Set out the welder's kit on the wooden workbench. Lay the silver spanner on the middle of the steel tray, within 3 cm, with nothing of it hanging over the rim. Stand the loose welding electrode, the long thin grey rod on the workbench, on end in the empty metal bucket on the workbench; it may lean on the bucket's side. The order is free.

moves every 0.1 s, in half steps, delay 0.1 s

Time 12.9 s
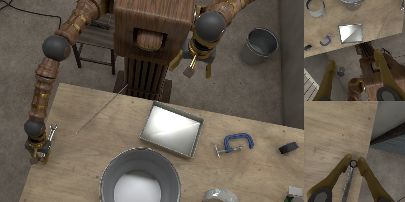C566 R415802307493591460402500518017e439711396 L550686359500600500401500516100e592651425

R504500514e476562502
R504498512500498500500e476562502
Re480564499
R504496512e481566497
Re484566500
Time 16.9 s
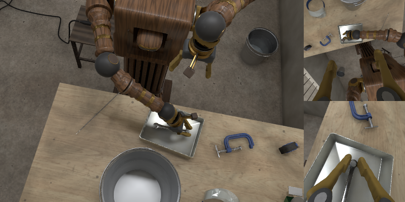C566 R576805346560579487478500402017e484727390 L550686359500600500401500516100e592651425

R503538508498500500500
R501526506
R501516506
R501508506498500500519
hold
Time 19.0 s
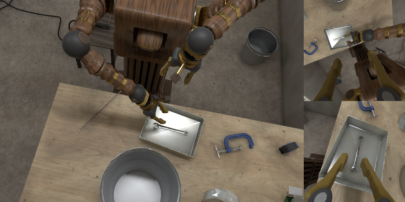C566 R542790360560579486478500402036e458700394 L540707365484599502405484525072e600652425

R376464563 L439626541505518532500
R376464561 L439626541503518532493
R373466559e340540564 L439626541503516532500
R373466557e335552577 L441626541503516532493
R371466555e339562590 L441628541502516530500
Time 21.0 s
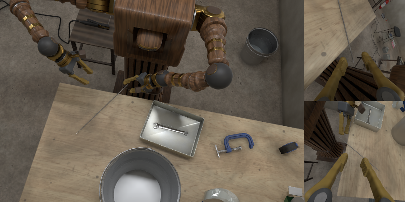C566 R460767391560579486478499403036e388720468 L502804401429570513443433548040e582704373

L495526519
hold
hold
R501498506
hold
hold
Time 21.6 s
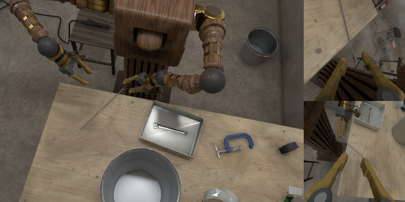C566 R460768391560579486478500402036e388720468 L502808403428569511443433548040e578711372

hold
L499498506
R499496506 L497496508
hold
hold
L499498506
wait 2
L491512505
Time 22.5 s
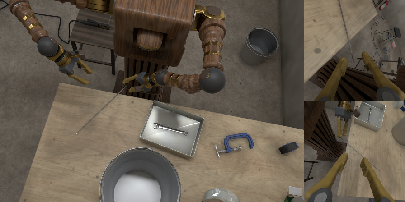C566 R460767391560579486478500402036e388720468 L502808404429569511443433548040e577711372

L481524507500500500497e491532495
L477530507
L477526507500500500492
L483520507
L489514506498500502494
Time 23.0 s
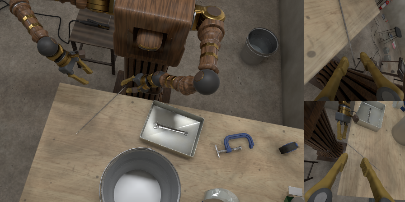C566 R460767391560579486478499402036e388720468 L498813404429569511443433548032e573714372

L493510505
hold
L497502505500500500500
hold
hold
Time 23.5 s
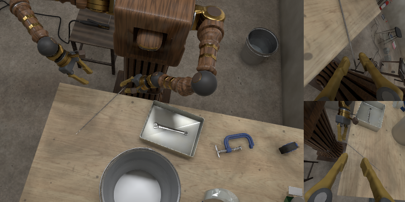C566 R460767391560579486478500402036e388720468 L497814404428569511443433548026e572717372

L499498504500500500474
hold
hold
hold
hold
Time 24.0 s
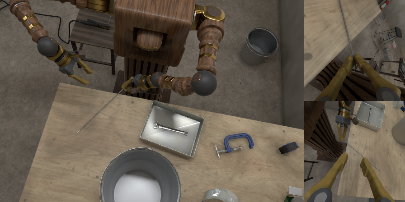C566 R460767391560579486478500402036e388720468 L497815404428569511443433548002e572717372

hold
L499496506
L499488506
L499476506
L499456504
L499444504
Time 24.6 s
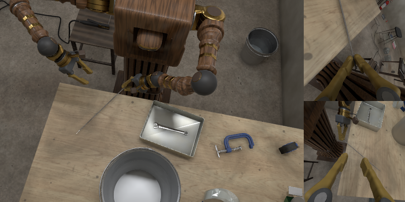C566 R460767391560579486478500402036e388720468 L497813404428569511443433548002e572715372

L499452504
hold
hold
hold
hold
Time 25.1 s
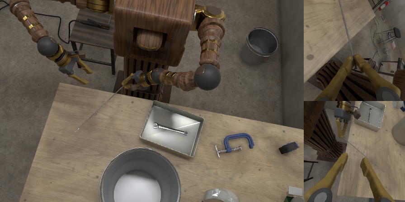C566 R460767391560579486478500402036e388720468 L497806404428569511443433548002e573708373

L501480494501498504500
L507460481503496506500
L513432464505492509500
L519412451506490513500
L523394440508486515500
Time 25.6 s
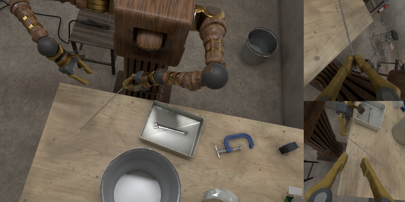C566 R460767391560579486478500402036e388720468 L499799400426567510444431545002e578705373

L527382433509484517500
L528374431509484519500
L528370431509484519500
L528368431509484519500
L528368429509484519500
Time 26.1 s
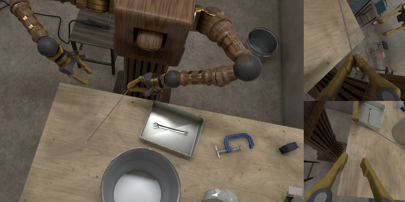C566 R460767391560579486478500402036e388720468 L504775386418557506448422534002e605696378

L530370429509484521500
L530372427509484521500
L531374425513482520500
L531376421517480518500
L530384417527478516500
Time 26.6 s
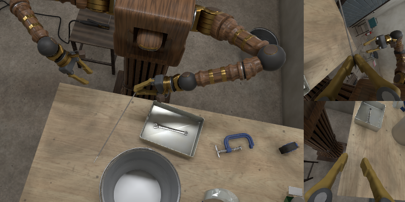C566 R460767391560579486478500402036e388720468 L510750370411546500455413522002e626694388

L530394413534478513500
L528412415540480512500
L525428420544482510500
L521444424546482507500
L519454426547484505500
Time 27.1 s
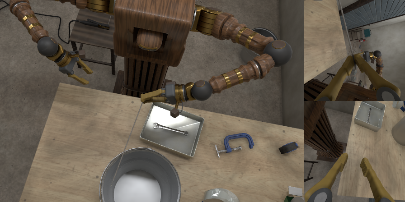C566 R460767391560579486478499402036e388720468 L516732353408539498461408493002e633694393

L517462427547484505500
L517468427549484505500
L515472427549486503500
L515474427549486503500e443516456
L516478429547486501500
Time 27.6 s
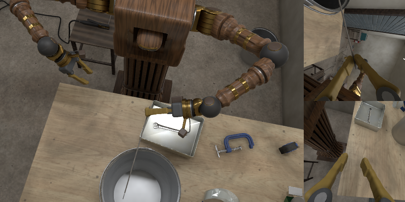C566 R460767391560579486478499402036e388720468 L520724335407536502467417455002e627693390

L516484431549484501500
L517488435549486501500
L519494439549486501500
L520498442549486501500
L520502446547484501500
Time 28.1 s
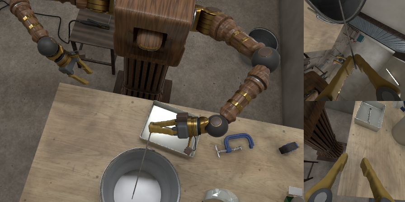C566 R460767391560579486478499402036e388720468 L523723323406535505472435429002e621694385

L522508454549484501500
L522514458548484499500
L521518467546486499500
L520520473542488498500
L517520481536490499500
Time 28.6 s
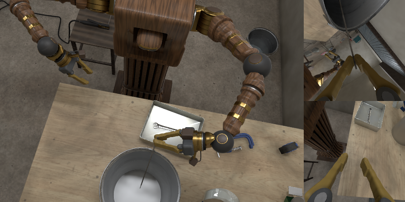C566 R460767391560579486478499402036e388720468 L527725313406533507480463409002e614697381

L517520489528492500500
L512524498
L509530507506494501500
L508530511498496502500
L506526513
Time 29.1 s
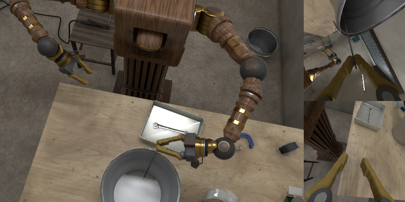C566 R460767391560579486478500402036e388720468 L529730310405531508485477404002e612700379

L504518512
L503512510498500500500
hold
L501502508
L501500508
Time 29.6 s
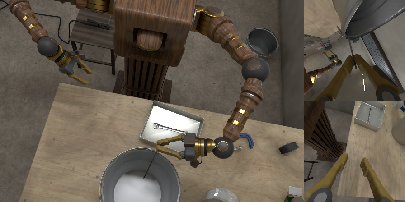C566 R460767391560579486478500402036e388720468 L530734311405531507485475404002e614701379

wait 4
L503498506
hold
hold
L503500506500498500524
hold
hold
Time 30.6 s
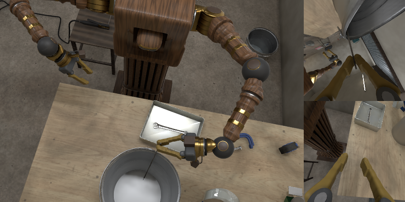C566 R460767391560579486478500402036e388720468 L530734311405531507485475404008e615701379

hold
L501498506
hold
L507490509500500500508
L520476511
L536456523500500500515
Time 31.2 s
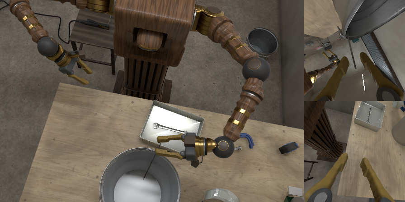C566 R460767391560579486478500402036e388720468 L530733311405531506486475404037e615701379

L552438537
L560428550500500500509
L562426562
L556432566e537484529
L548442564
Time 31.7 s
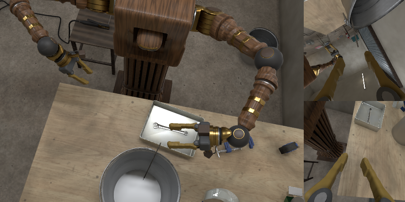C566 R460767391560579486478500402036e388720468 L540721319405530506486475404055e624695387

L536456555
L527466545
L517478532
L511486521
hold
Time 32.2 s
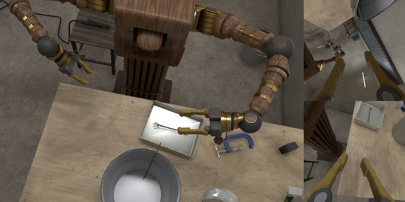C566 R460767391560579486478500402036e388720468 L547713327405530506486475404055e634691396

hold
hold
hold
hold
hold
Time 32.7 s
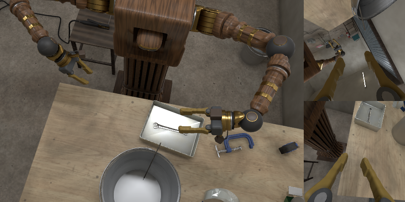C566 R460767391560579486478500402036e388720468 L547713328405530507485475404055e634691396

hold
hold
hold
hold
hold
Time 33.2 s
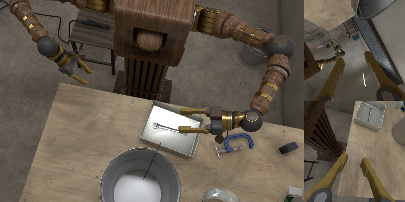C566 R460767391560579486478499402036e388720468 L547713328405530507485475404055e634691396

done
